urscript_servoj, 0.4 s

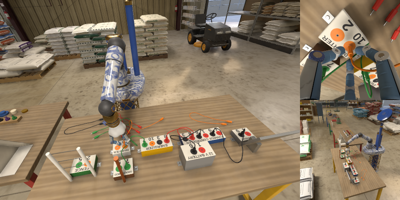R joints -14 51 -24 87 33 49 -134, 589 14 84, 1 11 -99, -34 94 10, 26, tips 0 -21 147, 18 11 147, -19 11 147. Torso joints 581. Base. Camera 1080 132 714, -80 8 -60, 15 99 -6
servoj([-0.2510, 0.8839, -0.4158, 1.5267, 0.5830, 0.8603, -2.3392])
rq_move(208)
set_thumb([0.000, -0.021, 0.147])
set_index([0.018, 0.011, 0.147])
set_middle([-0.019, 0.011, 0.147])
set_torso([0.581])
set_base([0.000, 0.000, 0.0000])

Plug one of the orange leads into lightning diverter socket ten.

servoj([-0.3306, 0.8948, -0.4651, 1.5091, 0.4905, 0.8625, -2.3078])
rq_move(207)
set_index([0.019, 0.012, 0.146])
set_middle([-0.019, 0.012, 0.147])
set_base([0.000, 0.000, -0.0001])
